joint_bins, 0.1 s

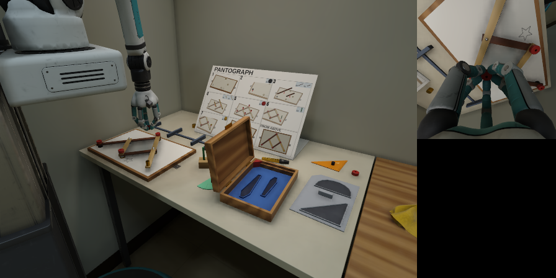R joints -48 47 123 -1 9 -67, 321 293 897, 0 0 -100, -45 89 0, 18, tips 0 -17 146, 16 -5 146, 10 14 146, -9 14 146, -16 -5 146. Torso joints 863. Base. Camera 35 -615 1266, 48 76 -43, 84 -54 -2

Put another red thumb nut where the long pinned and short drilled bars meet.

120 129 125 123 130 100 5 128 128 128 128 128 128 128 128 128 128 128 128 128 128 128 128 128 128 128
